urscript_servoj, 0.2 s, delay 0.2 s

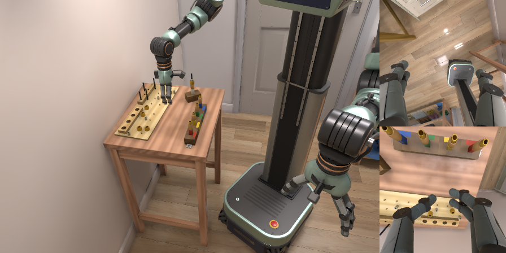R joints -19 36 104 36 -81 -30, 334 -392 155, 3 3 -100, 78 62 4, 24, tips 0 -21 145, 12 20 146, -12 20 147. L joints 22 15 86 15 -108 89, 524 334 269, 0 0 -100, 0 -100 0, 126, tips 0 75 145, 12 -74 147, -12 -74 147. Torso joints 937. Base. Camera 972 410 850, -52 -56 -65, -69 72 -6
servoj([-0.3284, 0.6349, 1.8225, 0.6266, -1.4107, -0.5289]) # right
rq_move(207) # right
set_thumb([0.000, -0.021, 0.145]) # right
set_index([0.012, 0.020, 0.146]) # right
set_middle([-0.012, 0.020, 0.147]) # right
servoj([0.3856, 0.2658, 1.5049, 0.2612, -1.8931, 1.5529]) # left
rq_move(0) # left
set_thumb([0.000, 0.075, 0.145]) # left
set_index([0.012, -0.074, 0.147]) # left
set_middle([-0.012, -0.074, 0.147]) # left
set_torso([0.937])
set_base([0.000, 0.000, 0.0000])

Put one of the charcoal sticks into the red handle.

servoj([-0.3779, 0.8954, 1.6342, 0.8986, -1.1919, -0.4333]) # right
servoj([0.3854, 0.2656, 1.5053, 0.2603, -1.8932, 1.5528]) # left
set_base([0.000, 0.000, -0.0003])
